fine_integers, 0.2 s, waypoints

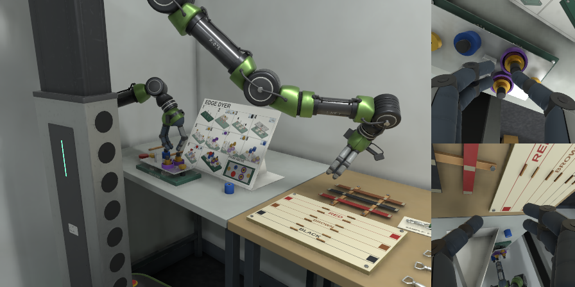R 301 -669 115, -29 48 -83, -95 -22 21, 51, tips 0 -35 145, 12 33 146, -12 33 147. L 246 -66 111, -1 2 -100, 14 -99 -2, 22, tips 0 20 145, 12 -19 146, -12 -19 147. Base. Camera -750 -937 500, 80 54 -28, 56 -83 -1
30139,-66850,11469,-21591,18366,8291,5094,0,-3470,14519,1151,3344,14647,-1152,3325,14672,24593,-6566,11105,-31186,-2127,106,2204,0,1989,14505,1151,-1912,14647,-1152,-1940,14650,0,0,0

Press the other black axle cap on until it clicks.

30115,-66799,11511,-21595,18368,8285,5111,0,-3442,14524,1151,3351,14651,-1151,3261,14673,24550,-6107,10170,-31325,-2138,101,2325,0,2026,14519,1152,-1977,14663,-1152,-1938,14662,17,-1,-1
